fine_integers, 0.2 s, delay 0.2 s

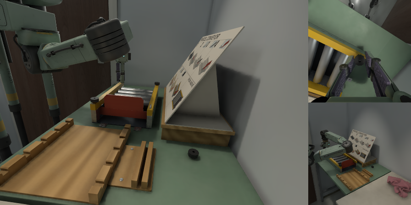R 469 217 86, 0 0 -100, -51 86 0, 32. Base. Camera 734 -555 268, -10 93 -36, 99 13 7
46889,21696,8574,-8258,30279,2,3220,0,0,0

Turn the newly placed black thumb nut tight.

46867,21689,8592,-18068,25726,-86,3222,-14,-10,0
